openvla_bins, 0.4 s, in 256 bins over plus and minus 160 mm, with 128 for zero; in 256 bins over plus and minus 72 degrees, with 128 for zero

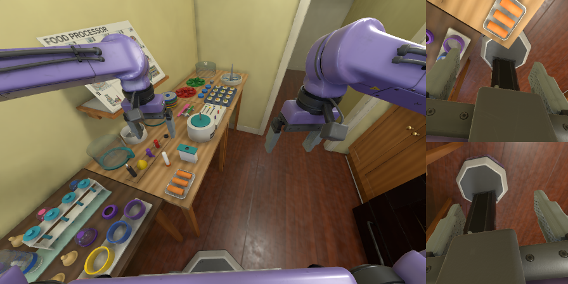R 198 10 373, 0 67 74, 100 -3 3, 94. L -179 -28 449, 0 68 74, 100 -3 2, 94. Base. Camera 642, 0 -68 -73

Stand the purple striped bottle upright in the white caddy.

127 127 128 128 128 128 255 127 128 128 128 128 128 255 138 129 143
